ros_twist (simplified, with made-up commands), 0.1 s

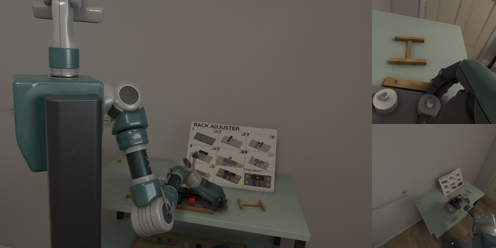R 113 -570 883, 22 -40 -89, -79 -61 8, 30, tips 15 21 125, 24 67 125, 7 66 125, -10 41 60, -22 40 55. Base. Camera -828 109 1478, 85 -47 -23, -47 -88 7

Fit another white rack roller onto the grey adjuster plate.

twist: {linear: {x: -0.004, y: 0.000, z: 0.018}, angular: {x: 0.00, y: 0.00, z: 0.00}}
gripper: {position: 0.035}
thumb: {thumb_x: 0.000, thumb_y: -0.012, thumb_z: -0.001}
index: {index_x: 0.000, index_y: 0.011, index_z: 0.000}
middle: {middle_x: 0.000, middle_y: 0.013, middle_z: -0.001}
ring: {ring_x: 0.000, ring_y: 0.000, ring_z: 0.000}
little: {little_x: 0.000, little_y: 0.000, little_z: 0.000}
cmd_vel: {linear: {x: 0.000, y: 0.000}, angular: {z: 0.00}}
